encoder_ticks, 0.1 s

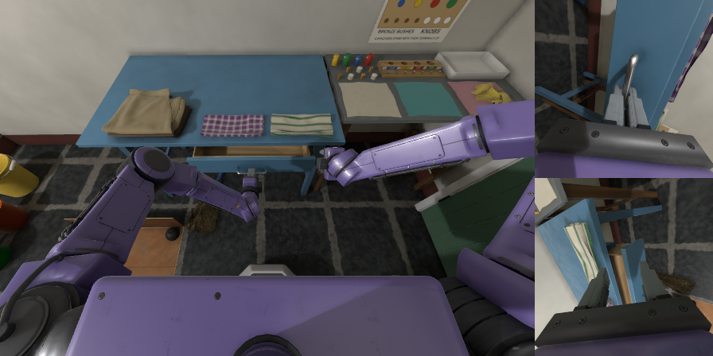R joints 129 34 25 127 -130 -52 41, 513 -200 874, 64 0 -77, -77 0 -64, 50. L joints 77 8 40 87 -154 -89 77, 558 66 721, 93 0 -38, 38 1 93, 10. Torso joints 739. Base. Head 0 60. Camera 121 -1 1438, 50 0 -87, 0 -100 0
3511,2440,2333,3496,568,1458,2517,50,2927,2143,2498,3043,295,1031,2921,10,739,0,0,2048,2048,2731

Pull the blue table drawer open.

3514,2441,2333,3502,567,1452,2522,50,2913,2163,2504,3114,308,944,2948,0,739,0,0,2048,2048,2730
